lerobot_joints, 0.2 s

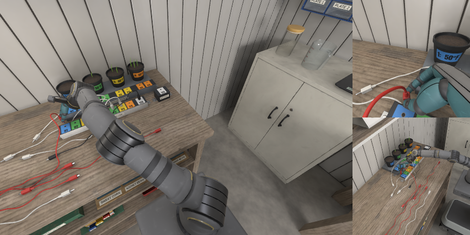R joints -39 55 -39 57 74 46 3, 637 320 66, -13 68 -73, 99 1 -16, 0, tips 6 30 103, 14 48 105, 5 38 53. Torso joints 481. Base. Head -30 49. Camera 8 120 571, 57 -34 -75, -51 -86 0
{"j1.pos": -39.5, "j2.pos": 54.6, "j3.pos": -38.9, "j4.pos": 57.2, "j5.pos": 73.6, "j6.pos": 46.4, "j7.pos": 2.9, "grip.pos": 0, "thumb_x.pos": 6.3, "thumb_y.pos": 30.4, "thumb_z.pos": 103.3, "index_x.pos": 14.2, "index_y.pos": 48.5, "index_z.pos": 105.1, "middle_x.pos": 5.4, "middle_y.pos": 38.0, "middle_z.pos": 52.6, "t1.pos": 481.0, "forward.pos": 0.0, "left.pos": 0.0, "turn_left.pos": 0.0, "pan.pos": -30.5, "tilt.pos": 48.7}

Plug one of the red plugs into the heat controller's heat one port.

{"j1.pos": -42.3, "j2.pos": 50.0, "j3.pos": -38.6, "j4.pos": 64.8, "j5.pos": 73.7, "j6.pos": 44.6, "j7.pos": 0.0, "grip.pos": 0, "thumb_x.pos": 9.8, "thumb_y.pos": 39.5, "thumb_z.pos": 100.9, "index_x.pos": 15.2, "index_y.pos": 39.7, "index_z.pos": 101.9, "middle_x.pos": 5.4, "middle_y.pos": 38.0, "middle_z.pos": 52.5, "t1.pos": 481.0, "forward.pos": 0.0, "left.pos": -0.1, "turn_left.pos": 0.0, "pan.pos": -30.4, "tilt.pos": 48.7}
